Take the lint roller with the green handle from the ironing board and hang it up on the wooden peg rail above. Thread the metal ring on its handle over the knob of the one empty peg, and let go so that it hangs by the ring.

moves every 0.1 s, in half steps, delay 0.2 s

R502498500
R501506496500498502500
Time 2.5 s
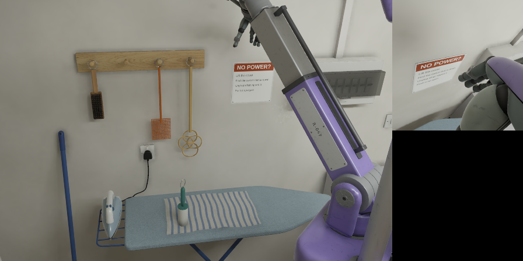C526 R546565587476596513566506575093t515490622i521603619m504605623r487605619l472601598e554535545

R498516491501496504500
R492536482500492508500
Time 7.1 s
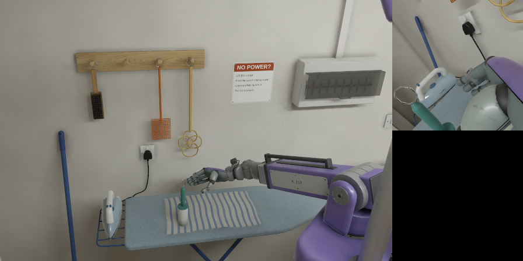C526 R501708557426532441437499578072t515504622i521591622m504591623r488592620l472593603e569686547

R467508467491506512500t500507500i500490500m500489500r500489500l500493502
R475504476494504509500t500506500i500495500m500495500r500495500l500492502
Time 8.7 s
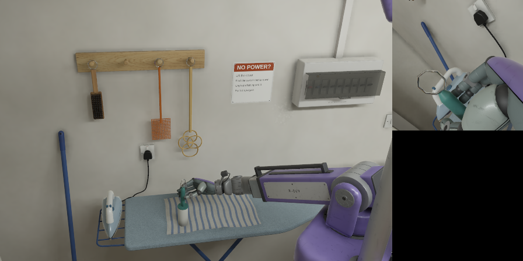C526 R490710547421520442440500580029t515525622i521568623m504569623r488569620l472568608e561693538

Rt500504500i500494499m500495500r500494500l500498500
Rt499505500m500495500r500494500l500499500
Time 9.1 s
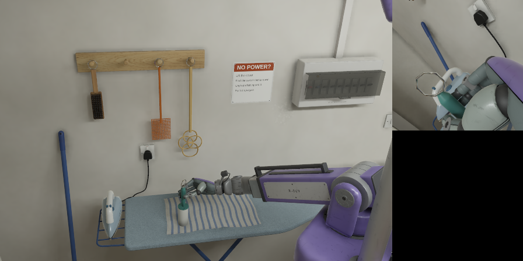C526 R490710547421520442440500580017t515529622i521561622m504563623r488562620l472566608e561693538

Rt500500499i500499500m500495500r500500499l500495500
Rt500500499m500499500l500500499
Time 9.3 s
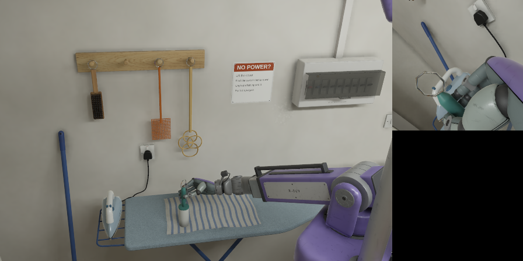C526 R490710547421520442440500580015t515530623i521560622m504560623r487560620l472568608e561693538

Rl500499500
Ri500497499m500501499l500497500
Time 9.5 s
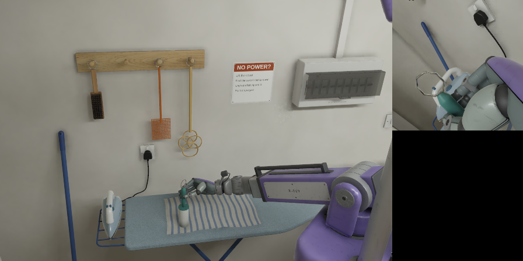C526 R490710547421520442440500580015t515529622i521560622m504559624r488560619l472564608e561693538

Ri500495499
Rt500503500i500499500m500498500l500493500
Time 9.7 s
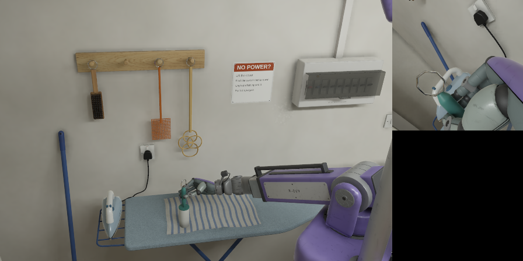C526 R490710547421520442440500580015t515529622i521560622m504560623r488560619l472566608e561693538

Rt500509498i500498500m500497500l500493499
Rt501515496i499496499m500496499r500499500
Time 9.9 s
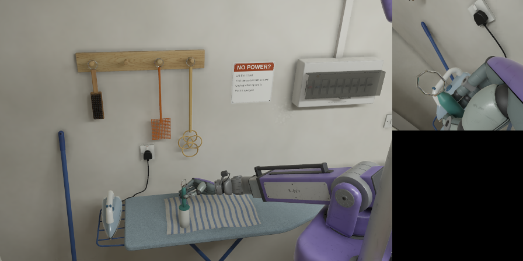C526 R490710547421520442440500580015t516529622i521558622m504560623r488560619l472561608e561693538

Rt501515495i499494498m500495498
Rt501515495i499492498m500493498
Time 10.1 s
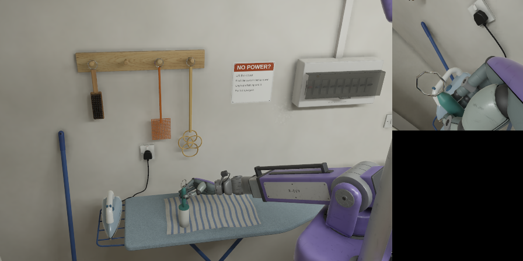C526 R490710547421520442440500580013t516531622i521559622m504559623r488560619l472556607e561693538

R500494500r500499500l500499500
R500484500
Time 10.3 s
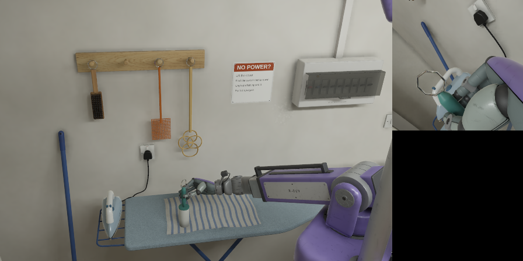C526 R490710547421520442440500580012t515532622i521559622m504559623r487560619l472555607e561693538

R502470500i500492498m501494497
R502452500
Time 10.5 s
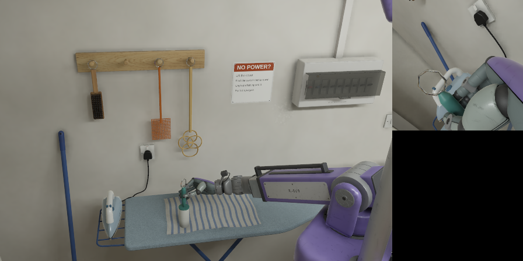C526 R490710547421520442440500580012t515531622i520558622m504558624r488559619l472555607e561692538

R502440500
R502434499
